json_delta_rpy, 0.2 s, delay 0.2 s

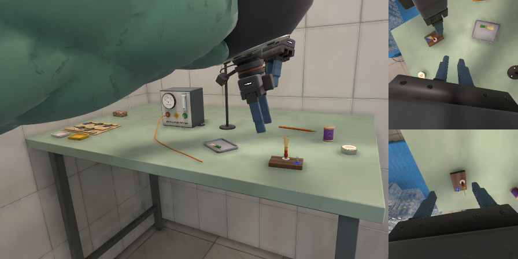R 786 424 112, 20 -15 -97, 55 83 -2, 80. L 862 551 192, -26 -29 -92, -26 94 -22, 21. Camera 511 -196 294, 15 95 -27, 98 -17 -6

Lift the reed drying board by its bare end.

{"right": {"position": {"x": 0.1, "y": -0.6, "z": -0.6}}, "left": {"position": {"x": 0.8, "y": 0.3, "z": 0.2}, "rotation": {"roll": 0.0, "pitch": 0.3, "yaw": -0.1}}}
